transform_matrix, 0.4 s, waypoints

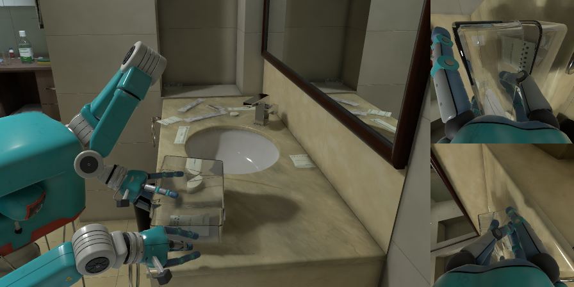R 605 162 65, 30 88 -37, -79 2 -61, 0, tips 0 19 114, 18 0 131, 0 24 131, -18 0 131. L 451 242 73, 65 56 -51, 17 -77 -62, 71, tips 0 5 122, 92 0 112, 0 -80 121, -7 0 119. Camera 1040 -292 583, -58 71 -40, 78 63 0
right matrix: 0.528 -0.794 0.301 0.605 -0.474 0.018 0.880 0.162 -0.704 -0.608 -0.367 0.065; gripper: 0.000; thumb: 0.000 0.019 0.114; index: 0.018 0.000 0.131; middle: 0.000 0.024 0.131; ring: -0.018 0.000 0.131
left matrix: 0.736 0.173 0.654 0.451 -0.315 -0.769 0.557 0.242 0.599 -0.616 -0.512 0.073; gripper: 0.071; thumb: 0.000 0.005 0.122; index: 0.092 0.000 0.112; middle: 0.000 -0.080 0.121; ring: -0.007 0.000 0.119

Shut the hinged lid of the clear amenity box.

right matrix: 0.526 -0.796 0.299 0.604 -0.478 0.014 0.878 0.162 -0.703 -0.605 -0.373 0.065; thumb: 0.000 0.021 0.111; index: 0.018 0.000 0.130; middle: 0.000 0.020 0.130; ring: -0.018 0.000 0.130
left matrix: 0.737 0.176 0.653 0.437 -0.307 -0.773 0.555 0.228 0.602 -0.609 -0.516 0.072; gripper: 0.058; thumb: 0.000 -0.002 0.118; index: 0.096 0.000 0.109; middle: 0.000 -0.084 0.118; ring: 0.001 0.000 0.115
